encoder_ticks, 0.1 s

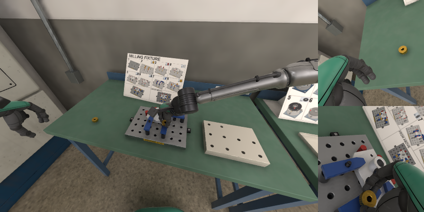R joints 122 36 -126 121 59 -49 81, 456 -41 87, -2 1 -100, 94 34 -2, 22, tips 15 28 124, 26 63 125, 9 67 126, -10 43 56, -22 42 51. L joints 135 115 -114 132 68 -77 30, 377 421 171, 1 0 -100, -98 -18 0, 50, tips 15 -15 125, 23 -79 126, 6 -79 125, -10 -40 66, -21 -39 60. Torso joints 270. Base. Head -2 35. Camera 129 -2 473, 75 -2 -66, -3 -100 0
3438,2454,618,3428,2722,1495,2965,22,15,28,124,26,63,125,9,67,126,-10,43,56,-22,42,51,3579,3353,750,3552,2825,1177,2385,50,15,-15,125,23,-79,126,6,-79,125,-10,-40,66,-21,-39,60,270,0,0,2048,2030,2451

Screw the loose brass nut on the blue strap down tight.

3418,2363,657,3406,2740,1277,3262,8,19,69,104,21,44,117,5,44,115,-10,43,56,-21,42,51,3580,3350,750,3552,2826,1176,2387,50,15,-14,125,23,-79,126,6,-80,126,-10,-40,66,-21,-39,60,270,0,0,2048,2030,2451
